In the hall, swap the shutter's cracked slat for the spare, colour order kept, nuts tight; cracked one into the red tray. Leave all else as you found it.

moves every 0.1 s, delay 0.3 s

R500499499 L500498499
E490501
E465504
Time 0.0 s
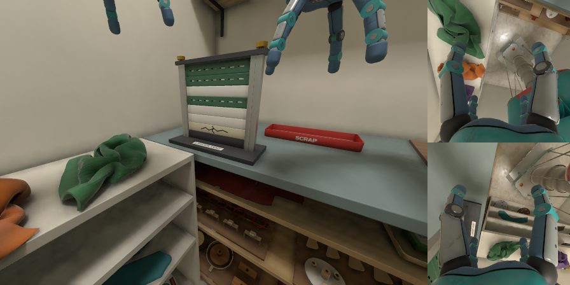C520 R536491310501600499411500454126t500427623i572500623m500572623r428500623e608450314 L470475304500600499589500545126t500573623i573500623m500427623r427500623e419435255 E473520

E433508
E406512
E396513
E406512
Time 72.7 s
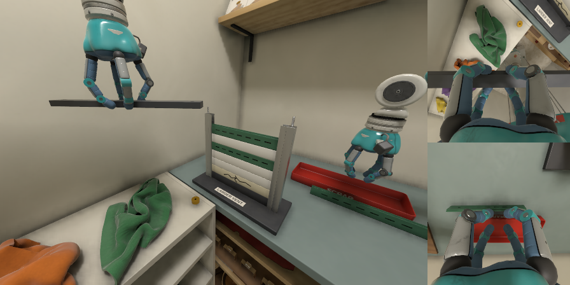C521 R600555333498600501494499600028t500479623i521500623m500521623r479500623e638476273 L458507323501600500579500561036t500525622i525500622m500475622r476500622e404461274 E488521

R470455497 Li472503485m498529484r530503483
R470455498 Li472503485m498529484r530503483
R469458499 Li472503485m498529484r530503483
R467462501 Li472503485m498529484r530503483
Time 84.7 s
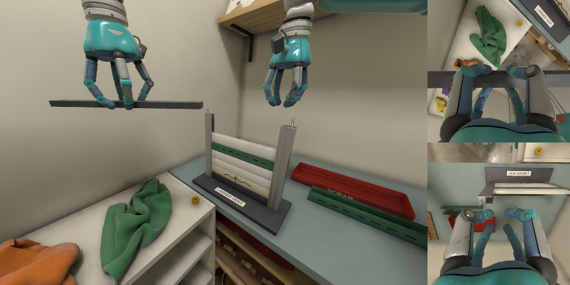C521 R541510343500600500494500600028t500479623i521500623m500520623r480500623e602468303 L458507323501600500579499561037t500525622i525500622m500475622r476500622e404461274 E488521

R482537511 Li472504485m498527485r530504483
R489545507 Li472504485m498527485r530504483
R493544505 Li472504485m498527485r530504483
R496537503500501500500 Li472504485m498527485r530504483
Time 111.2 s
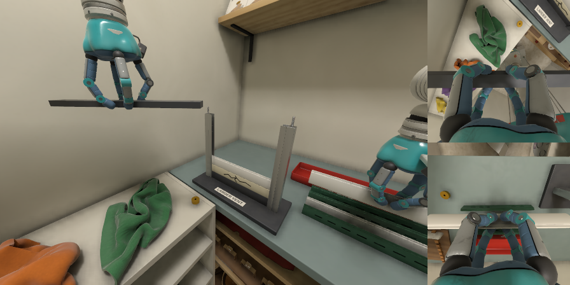C521 R587558304498600500495499600011t500488622i512500622m500513622r487500622e642473266 L458506323501600500579499561037t500525622i525500622m500475622r476500622e404461274 E488521

R501532499 Li474507486m497525487r530507483
R501519500 Li474507486m497525487r530507483
R501507499 Li474507486m497525487r530507483
R500501499 Li474507486m497525487r530507483
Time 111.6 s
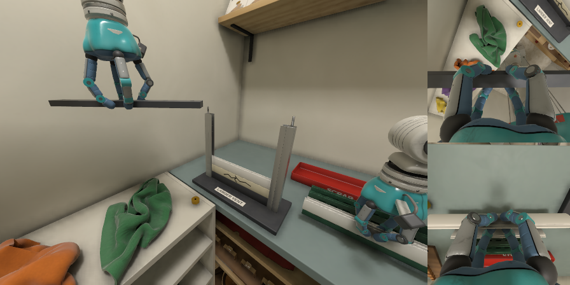C521 R587577304498600501494499600011t500488622i512500622m500513622r487500622e640485269 L458507323501600500579500561037t500525622i525500622m500475622r476500622e404461274 E488521

Li474507486m497525487r530507483
Li474507486m497525487r530507483
Li474507486m497525487r530507483
Li474507486m497525487r530507483
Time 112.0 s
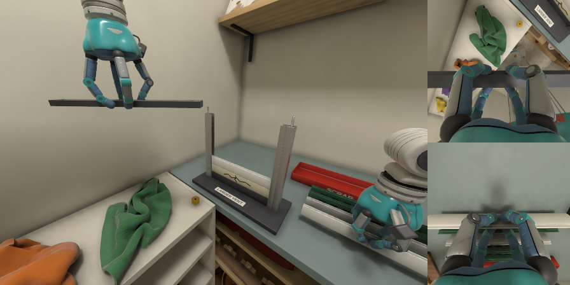C521 R587580304498600501494499600011t500488622i512500622m500513622r487500622e640487269 L458506323501600500579499561037t500525622i525500622m500475622r476500622e404461274 E488521

Li474507486m497525487r530507483
Re497493506 Li474507486m497525487r530507483
Ri473501482m500472481r524501484e495485511 Li474507486m497525487r530507483
R499498499e494484512 Li474507486m497525487r530507483
Re494486511 Li474507486m497525487r530507483
Re493488511 Li474507486m497525487r530507483
Re493487511 Li474507486m497525487r530507483
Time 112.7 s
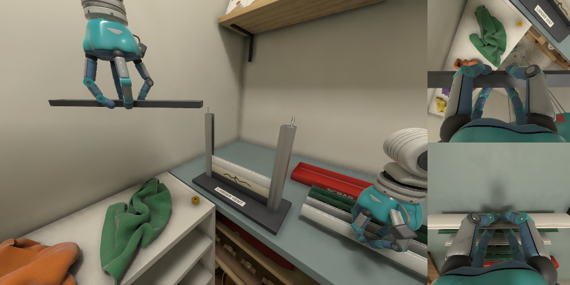C521 R587580304499600501494499600011t500488622i512500622m500513623r487500622e639484271 L458506323501600500579499561037t500525622i525500622m500475622r476500622e404461274 E488521

Re493486511 Li474507486m497525487r530507483
R499499499e492487511 Li474507486m497525487r530507483e500500500
Re491488512 Li474507486m497525487r530507483e500501500
Re491486511 Li474507486m497525487r530507483
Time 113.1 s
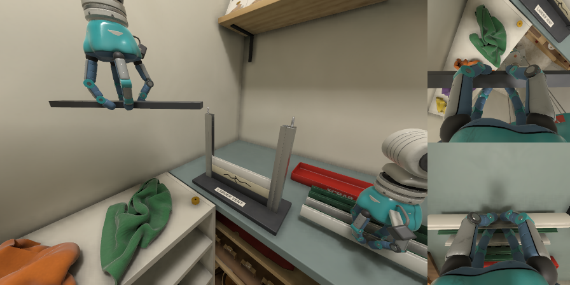C521 R587580304499600501494499600011t500488622i512500623m500513623r487500622e636478276 L458507323501600500579500561037t500525622i525500622m500475622r476500622e404461274 E488521

Re489487512 Li474507486m497525487r530507483
R499499499e488486513 Li474507486m497525487r530507483
R499499499500500501500e488487512 Li474507486m497525487r530507483
Re488488511 Li474507486m497525487r530507483
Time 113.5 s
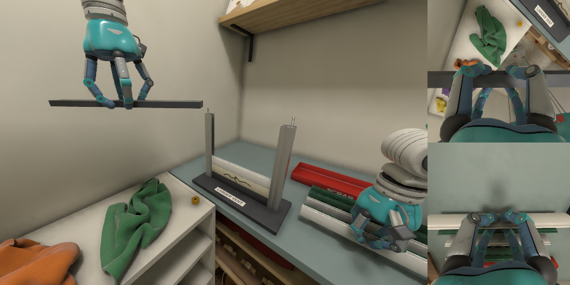C521 R587580304499600501494499600011t500488622i512500623m500513623r487500622e631470282 L458507323501600500579499561037t500525622i525500622m500475622r476500622e404461274 E488521

Li474507486m497525487r530507483
Ri473501481m500472480r523501484 Li474507486m497525487r530507483
Ri473501481r523501485 Li474507486m497525487r530507483
Ri474501482r523501485 Li474507486m497525487r530507483
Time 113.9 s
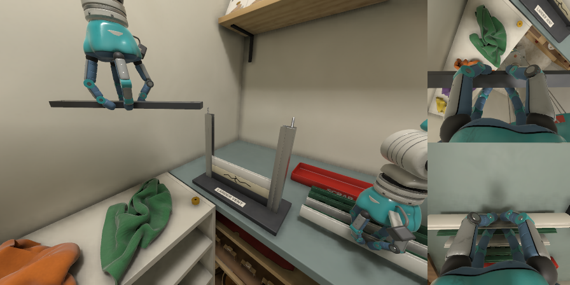C521 R587580304499600501494499600011t500488622i512500623m500513623r487500622e627466287 L458507323501600500579499561037t500525622i525500622m500475622r476500622e404462274 E488521

Ri474501482r523501485 Li474507486m497525487r530507483
R500500499i474501481r523501485 Li474507486m497525487r530507483
R500505498i473501481r523501485 Li474507486m497525487r530507483
R500509498501501500500i473501481r523501485 Li474507486m497525487r530507483
R500511499i474501481r523501485e499512502 Li474507486m497525487r530507483
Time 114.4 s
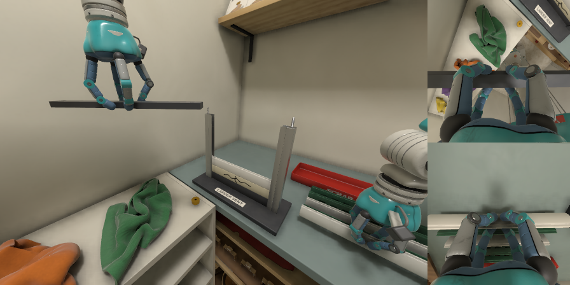C521 R587580304499600501494499600011t500488622i512500623m500513623r487500622e627466287 L458507323501600500579499561037t500525622i525500622m500475622r476500622e404462274 E488521

R501511499i474501481r523501485e501514500 Li474507486m497525487r530507483
R501508499i474501481r523501485 Li474507486m497525487r530507483
R501504500i474501481r523501485 Li474507486m497525487r530507483
Ri474501481r523501485 Li474507486m497525487r530507483
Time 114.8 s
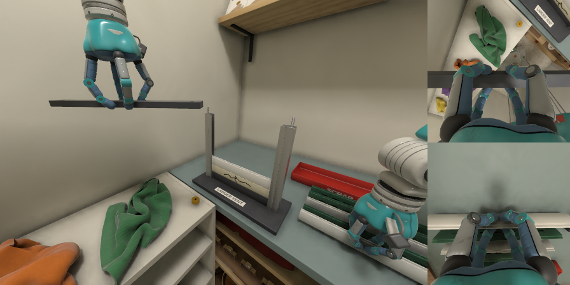C521 R587584304499600502495498600011t500488622i512500623m500513623r487500622e626469287 L458507323501600500579499561037t500525622i525500622m500475622r476500622e404461274 E488521

R500500499i474501481r523501485 Li474507486m497525487r530507483
Ri474501481r523501485 Li474507486m497525487r530507483
Ri474501481r523501485 Li474507486m497525487r530507483
R500499499i474501481m500472479r523501485 Li474507486m497525487r530507483
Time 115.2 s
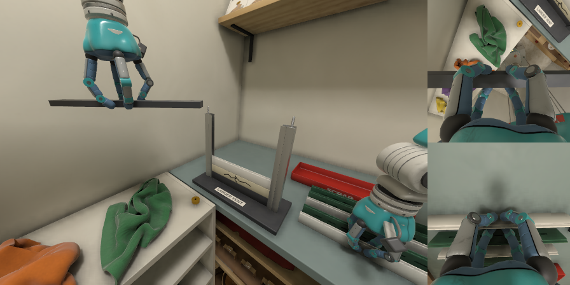C521 R587586304499600502495498600011t500488622i512500622m500513623r487500622e627472287 L458507323501600500579499561037t500525622i525500622m500475622r476500622e404461274 E488521

Ri474501481r523501485 Li474507486m497525487r530507483
Ri474501481r523501485 Li474507486m497525487r530507483
Ri474501481r523501485 Li474507486m497525487r530507483
Ri474501481r523502485 Li474507486m497525487r530507483
Ri474501481r523502485 Li474507486m497525487r530507483
Ri474501481r523502485 Li474507486m497525487r530507483
Ri474501481r523502485 Li474507486m497525487r530507483
Rt500516491i477501485m500475483r520501488 Li474507486m497525487r530507483
Rt500507497i490501495m500489494r509501496 Li474507486m497525487r530507483
R500500499t500499500i501500500m500501500r499500500 Li474507486m497525487r530507483
Rt500498500i502500500m500502500r498500500 Li474507486m497525487r530507483
Rt500497500i503500500m500503500r497500500 Li474507486m497525487r530507483
Rt500496500i504500500m500503500r496500500 Li474507486m497525487r530507483
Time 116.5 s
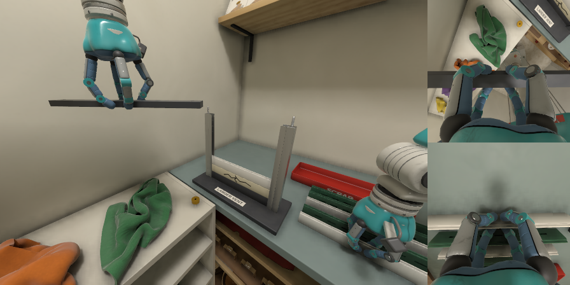C521 R587586304499600502495498600014t500487623i514500623m500514623r486500622e627472288 L458507323501600500579499561037t500525622i525500622m500475622r476500622e404461274 E488521

R500499499t500497500m500503500r497500500 Li474507486m497525487r530507483
R500492499t500492500i509500500m500509500r491500500 Li474507486m497525487r530507483
R500482500i507500500m500507500r494500501e508493491 Li474507486m497525487r530507483
R498469502e512485486 Li474507486m497525487r530507483
R495458505 Li474507486m497525487r530507483
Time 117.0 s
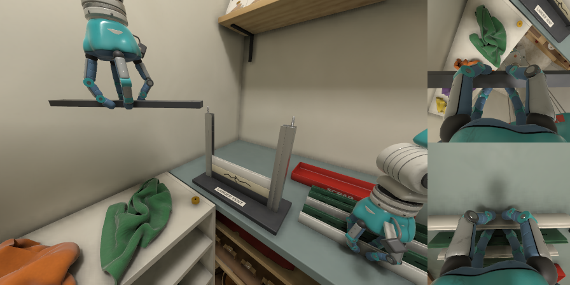C521 R587586303498600502495498600021t500483623i517500623m500517623r482500622e627471287 L458507323501600500579499561037t500525622i525500622m500475622r476500622e404461274 E488521

R489452511 Li474507486m497525487r530507483
R484451516 Li474507486m497525487r530507483
R481451518 Li474507486m497525487r530507483
R481451517 Li474507486m497525487r530507483
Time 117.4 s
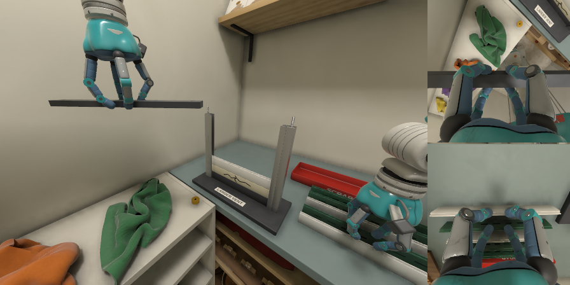C521 R585572306498600502495498600033t500477623i523500623m500524623r477500623e631463282 L458507323501600500579499561037t500525622i525500622m500475622r476500622e404461274 E488521

R481450515e493479500 Li474507486m497525487r530507483
R481450513499500500500 Li474508486m497525487r530507483
R480450511 Li474508486m497525487r530507483
R479449509 Li474508486m497525487r530507483
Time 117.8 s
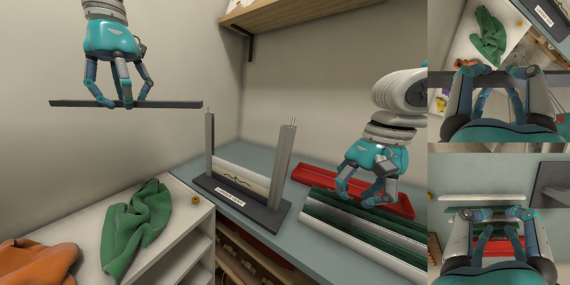C521 R577551314499600502495498600034t500476623i524500623m500524623r477500623e629454281 L458507323501600500579500561037t500525622i525500622m500475622r476500622e404461274 E488521

R479450508 Li474508486m497525487r530507483
R479452509499500499500e485481506 Li474508486m497525487r530507483
R476458512 Li474508486m497525487r530507483
R472466516 Li474508486m497525487r530507483
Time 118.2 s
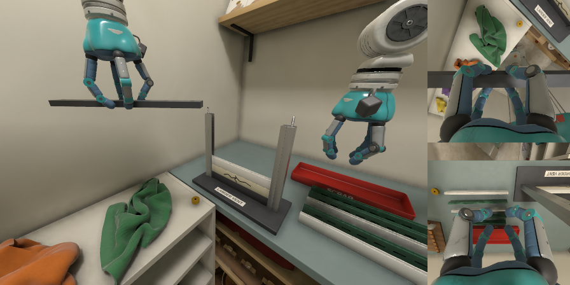C521 R568528319499600501495499600034t500476623i524500623m500524623r477500623e625446281 L458507323501600500579500561037t500525622i525500622m500475622r476500622e404461274 E488521

R468476521 Li474508486m497525487r530507483
R465483526500499500500 Li474508486m497525487r530507483
R462491530 Li474508486m497525487r530507483
R460497533500500500500e455502526 Li474508486m497525487r530507483
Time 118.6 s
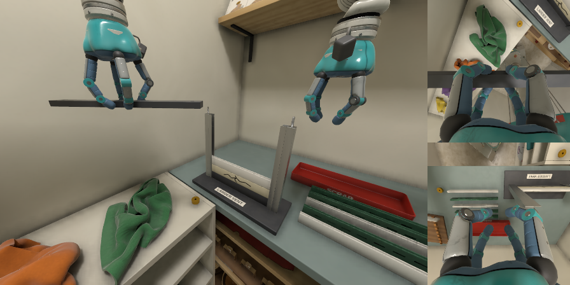C521 R557512325500600500495500600034t500476623i524500623m500524623r477500623e615440288 L458507323501600500579499561037t500525622i525500622m500475622r476500622e404461274 E488521

R461503532 Li474508486m497525487r530507483
R464508530 Li474508486m497525487r530507483
R471519524 Li474508486m497525487r530507483
R478529519 Li474508486m497525487r530507483
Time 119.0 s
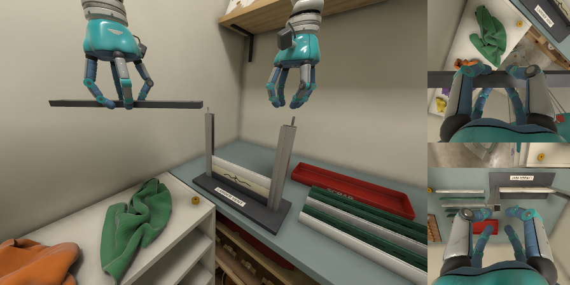C521 R540510339501600500495500600034t500476623i524500623m500524623r477500623e596441299 L458507323501600500579499561037t500525622i525500622m500475622r476500622e404461274 E488521

R485539514 Li474508486m497525487r530507483
R490547509e483525510 Li474508486m497525487r530507483
R492552507 Li474508486m497525487r530507483
R493552506 Li474508486m497525487r530507483
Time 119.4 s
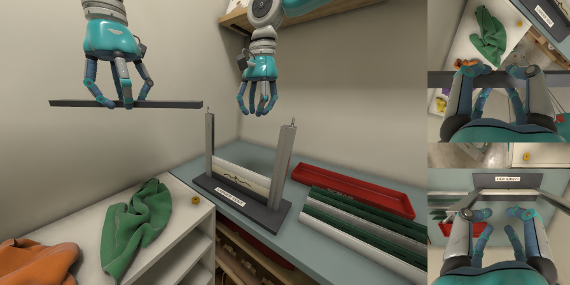C521 R529518349501600499494501600034t500476623i524500623m500524623r477500623e585448304 L458507323501600500579499561037t500525622i525500622m500475622r476500622e404461274 E488521

R493552506 Li474508486m497525487r530507483
R493551506 Li474508486m497525487r530507483
R494543505e482530503 Li474508486m497525487r530507483
R496535503500501500500t500501500i498500500m500498500r503500500 Li474508486m497525487r530507483
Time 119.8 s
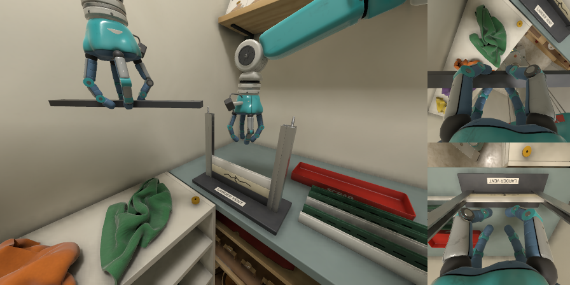C521 R524540352500600500494500600034t500476623i524500623m500524623r477500623e578461309 L458507323501600500579499561037t500525622i525500622m500475622r476500622e404461274 E488521

R499526501t500504500i496500500m500495500r505500500 Li474508486m497525487r530507483
R500519500i496500500r505500500 Li474508486m497525487r530507483
R500510499t500504500i496500500m500495500r505500500 Li474508486m497525487r530507483
R500503499t500504500i495500500m500495500r505500500 Li474508486m496525487r530507483
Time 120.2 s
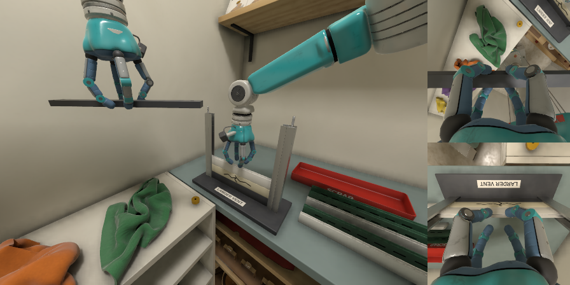C521 R522562355500600499495501600033t500477623i523500623m500523623r478500623e570477310 L458506323501600500579499561037t500525622i525500622m500475622r476500622e404461274 E488521

Rt500504500m500495500r505500500 Li474508486m496525487r530507483
Rt500504501i495500500m500495500r506500500 Li474508486m496525487r530507483
Rt500504501i495500500m500495500r506500500 Li474508486m496525487r530508483
Rt500504500i495500500m500494500r501500499 Li474508486m496525487r530508483
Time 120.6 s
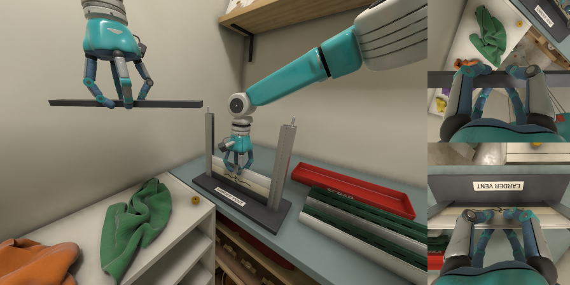C521 R521566355500600500495501600023t500481623i519500623m500518623r483500623e569479310 L458506323501600500579499561037t500525622i525500622m500475622r476500622e404461274 E488521

Rt500502499i497500499m500496499r505500498 Li474508486m496525487r530508483
Rt500510494i486500492m500485491r517500490 Li474508486m496525487r530508483
R500495499t500516490i477500485m500476483r527500483 Li474508486m496525487r530508483
R500487498t500519488i473500481m500472480r530500479 Li474508486m496524487r530508483
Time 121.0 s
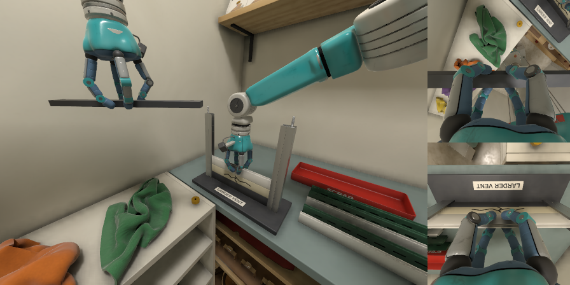C521 R521566355500600500495500600015t500485624i515500624m500514624r485500624e569479310 L458506323501600500579499561037t500525622i525500622m500475622r476500622e404461274 E488521

R499475498t500514492i480500487m500479486r523500486 Li474508486m496524487r530508483
R499462498t500512494i482500490m500481489r520500488 Li474508486m496524487r530508483
R498451498t500514492i480500487m500479486r523500485e506469499 Li474508486m496525487r530508483
R498445497t500516491i477500485m500476484r525500483e505465498 Li474508486m496524487r530508483
R498443497t500517489i475500483m500474482r528500481e507465495 Li474508486m496524487r530508483
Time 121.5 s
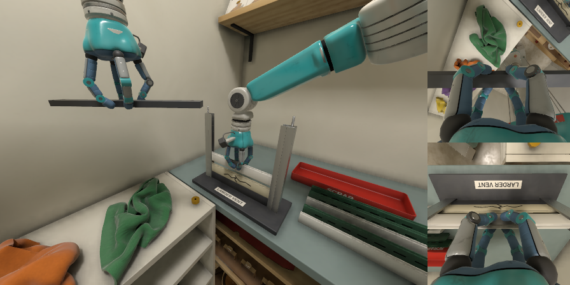C521 R522559355500600500495500600011t500487622i513500622m500512623r488500623e571473310 L458507323501600500579500561037t500525622i525500622m500475622r476500622e404461274 E488521

R498443497 Li474508486m496524487r530508483
R499443497500499500500m500474481 Li474508486m496524487r530508483
R499443498 Li474508486m496524487r530508483
R499444497 Li474508486m496524487r530508483
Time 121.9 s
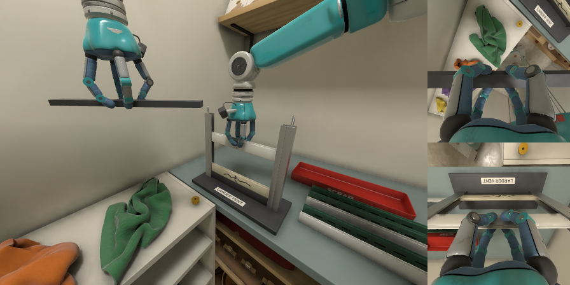C521 R521537355501600500495500600011t500488622i513500622m500512623r488500623e574458308 L458507323501600500579500561037t500525622i525500622m500475622r476500622e404461274 E488521

R500446496e500475492 Li474508486m496524487r530508483
R506453493t500516490i476500484m500475483r526500482e506476491 Li474508486m496524487r530508483
R517467485t500512493i481500488m500480487r522500487e521480490 Li474508486m496524487r530508483
R527481476t500514492i478500486m500477485r524500484e535483488 Li474508486m496524487r530508483
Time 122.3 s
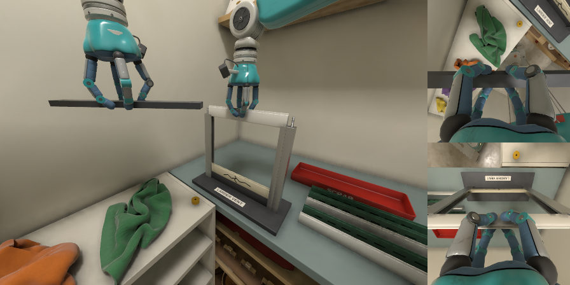C521 R521516355501600500494500600011t500488622i513500622m500512623r488500623e575450306 L458507323501600500579500561037t500525622i525500622m500475622r476500622e404461274 E488521

R535494469t500516490i476500484m500475482r526500482e545487485 Li474508486m496524487r530508483
R539500464t500517489i475500482m500474481r528500480e550490481 Li474508486m496524488r530508483
R540503462e549493478 Li474508486m496524488r530508483
R540503462500500500500e547496476 Li474508486m496524488r530508483
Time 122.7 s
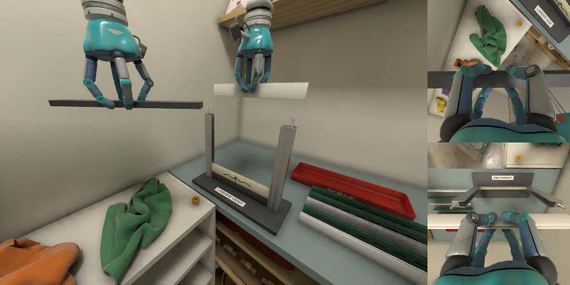C521 R528502349501600500495500600011t500487622i513500622m500512623r488500623e584441302 L458507323501600500579499561037t500525622i525500622m500475622r476500622e404461274 E488521

R539503463e545498473 Li474508486m496524488r530508483
R540503463e543501471 Li474508486m496524488r530508483
R540503463e541503468 Li474508486m496524488r530508483
R539503463 Li474508486m496524488r530508483
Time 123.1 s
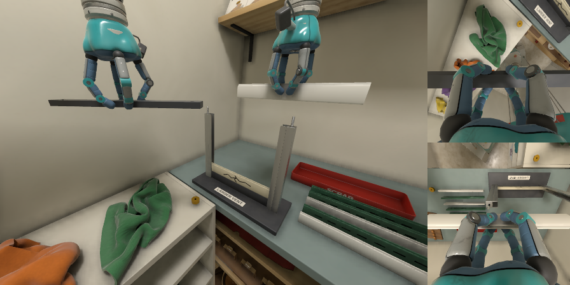C521 R545503334500600501495499600011t500488622i513500622m500512623r488500623e605438292 L458507323501600500579499561037t500525622i525500622m500475622r476500622e404461274 E488521

R537505464 Li474508486m496524488r530508483
R535509467500500500500 Li474508486m496524488r530508483
R531515471 Li474508486m496524488r530508483
R526520475 Li474508486m496524488r530508483
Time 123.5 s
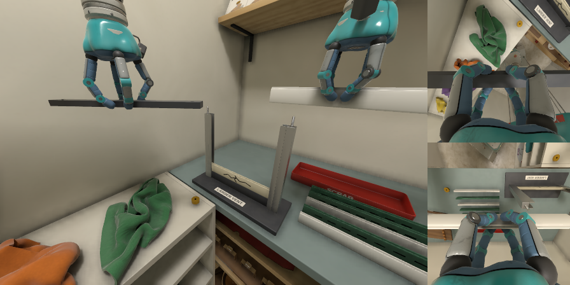C521 R563505318500600500495500600011t500488622i513500622m500512623r488500623e624439278 L458507323501600500579499561037t500525622i525500622m500475622r476500622e404461274 E488521

R520527479 Li474508486m496524488r530508483
R514533484 Li474508486m496524488r530508483
R509540488 Li474508486m496524488r530508483
R504545492 Li474508486m496524488r530508483
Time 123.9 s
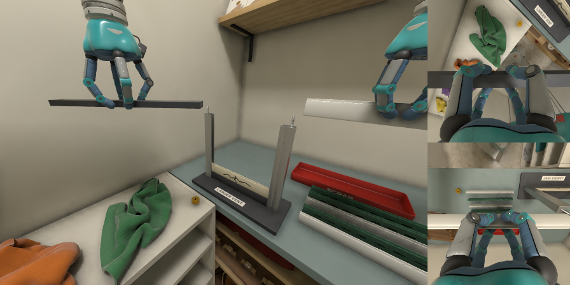C521 R576511305500600500495500600011t500488622i513500622m500512623r488500623e636445264 L458507323501600500579499561037t500525622i525500622m500475622r476500622e404461274 E488521

R501550495 Li474508486m496524488r530508483
R499551496e492509523 Li474508486m496524488r530508483
R499551496e488511527 Li474508486m496524488r530508483
R500552495 Li474508486m496524488r530508483
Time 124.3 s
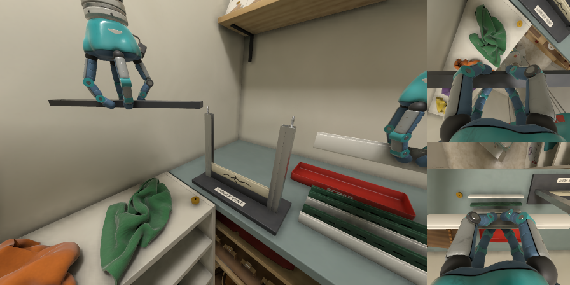C521 R581529300500600500495500600011t500488622i513500622m500512623r488500623e639450263 L458507323501600500579499561037t500525622i525500622m500475622r476500622e404461274 E488521

R500552495 Li474508486m496524488r530508483
R500551496500501500500 Li474508486m496524488r530508483
R500549497 Li474508486m496524488r530508483
R500542498 Li474508486m496524488r530508483
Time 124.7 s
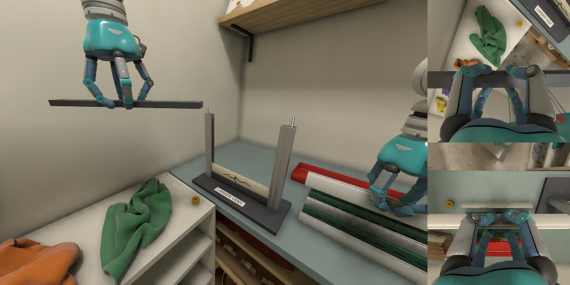C521 R580556298500600500494500600011t500488622i513500622m500512623r488500623e633458277 L458507323501600500579499561037t500525622i525500622m500475622r476500622e404461274 E488521

R500530498 Li474508486m496524488r530508483
R500518499e493511509 Li474508486m496524488r530508483
R500507499 Li474508486m496524488r530508483
Li474508486m496524488r530508483
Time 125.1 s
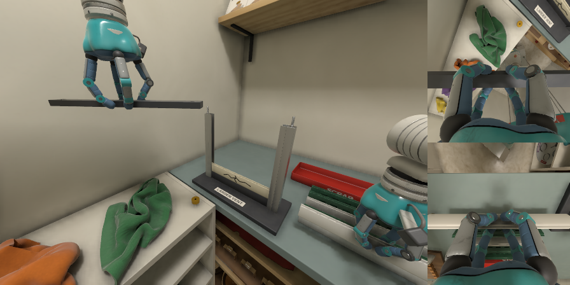C521 R580576296500600499495501600011t500488622i513500622m500512623r488500623e629470285 L458507323501600500579499561037t500525622i525500622m500475622r476500622e404461274 E488521

Li474508486m496524488r530508483
Li474508486m496524488r530508483
Li474508486m496524488r530508483
Li474508486m496524488r530508483
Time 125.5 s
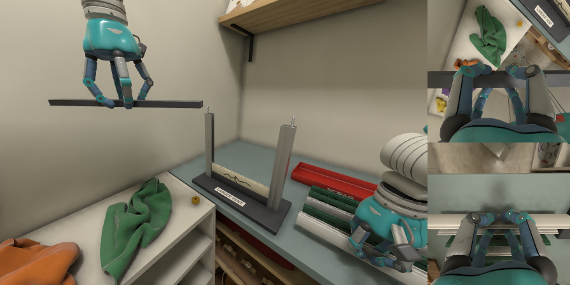C521 R580580296499600500495500600011t500488622i513500622m500512623r488500623e628470286 L458506323501600500579499561037t500525622i525500622m500475622r476500622e404461274 E488521

R500500500 Li474508486m496524488r530508483
R501505500501499500500t500516490m499473481 Li474508486m496524488r530508483
R502510500 Li474508486m496524488r530508483
R501511500 Li474508486m496524488r530508483
R501510500 Li474508486m496524488r530508483
R500508499 Li474508486m496524488r530508483
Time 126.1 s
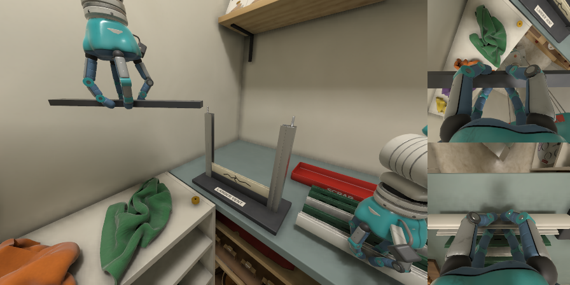C521 R580581296499600500494500600011t500488622i513500622m500512623r488500623e627472287 L458506323501600500579499561037t500525622i525500622m500475622r476500622e404461274 E488521

R500505499 Li474508486m496524488r530508483
Li474508486m496524488r530508483
Li474508486m496524488r530508483
Li474508486m496524488r530508483
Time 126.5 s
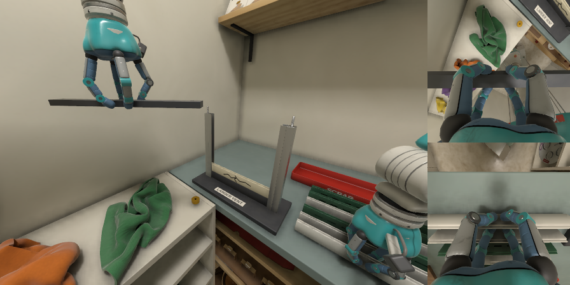C521 R580586296499600500494500600011t500488622i513500622m500512623r488500623e626475288 L458506323501600500579499561037t500525622i525500622m500475622r476500622e404461274 E488521

Li474508486m496524488r530508483
Rt500510495i484500491m499483490r518500490 Li474508486m496524488r530508483
Rt500502499i497500499m500497499r503500499 Li474508486m496524488r530508483
R500499499500501500500t500499500i501500500m500501500r499500500 Li474508486m496524488r530508483
R500499499500500500500t500498500i502500500m500502500r498500500 Li474508486m496524488r530508483
Rt500497499i503500499m500503499r497500499 Li474508486m496524488r530508483
